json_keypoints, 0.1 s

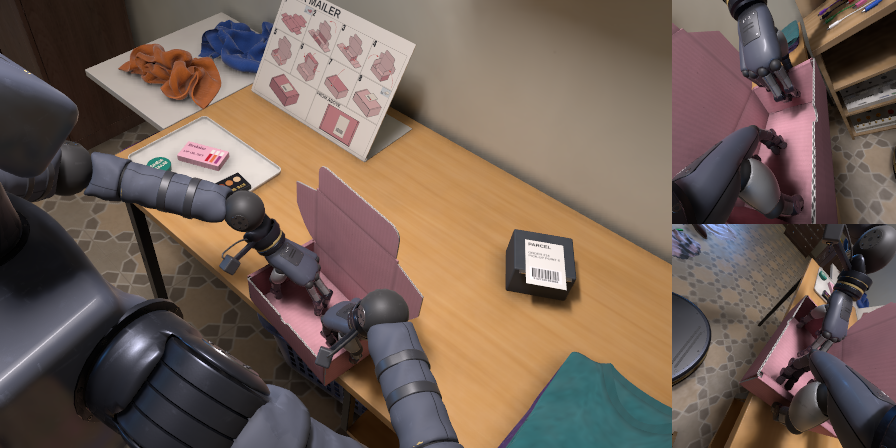R 419 -175 826, 6 -17 -98, 28 95 -14, 24, tips 15 29 123, 24 68 125, 6 68 124, -10 41 62, -21 40 56. L 473 -24 797, 0 0 -100, -26 97 0, 69, tips 15 -8 125, 24 -93 125, 6 -91 125, -10 -40 65, -21 -40 59. Base. Camera -72 -449 1752, 58 37 -73, 57 -82 4
{"right": {"points": [411.7, -154.3, 943.6, 413.2, -195.3, 828.7, 425.5, -153.8, 822.4], "thumb": [15.0, 29.3, 123.2], "index": [23.8, 68.2, 125.3], "middle": [6.2, 67.9, 123.7], "ring": [-9.8, 40.9, 62.2], "little": [-21.4, 40.2, 56.1]}, "left": {"points": [472.1, -24.4, 917.1, 461.0, 18.7, 797.0, 484.3, -67.3, 797.1], "thumb": [14.9, -7.7, 124.5], "index": [23.5, -92.9, 125.5], "middle": [6.0, -90.9, 124.8], "ring": [-9.9, -39.9, 64.8], "little": [-21.4, -39.5, 58.7]}, "base": [0.0, 0.0, 0.000]}

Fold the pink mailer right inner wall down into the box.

{"right": {"points": [410.3, -151.6, 938.8, 416.2, -187.1, 823.7, 423.2, -163.0, 819.4], "thumb": [16.0, 39.3, 120.3], "index": [22.8, 60.2, 123.3], "middle": [6.2, 63.9, 122.7], "ring": [-9.8, 41.4, 60.7], "little": [-21.1, 40.4, 55.1]}, "left": {"points": [471.1, -18.7, 904.6, 458.4, 27.6, 784.4, 483.8, -66.1, 784.8], "thumb": [14.9, -1.0, 124.0], "index": [23.5, -93.1, 125.4], "middle": [6.1, -93.0, 125.8], "ring": [-10.0, -39.9, 64.8], "little": [-21.1, -39.6, 58.8]}}
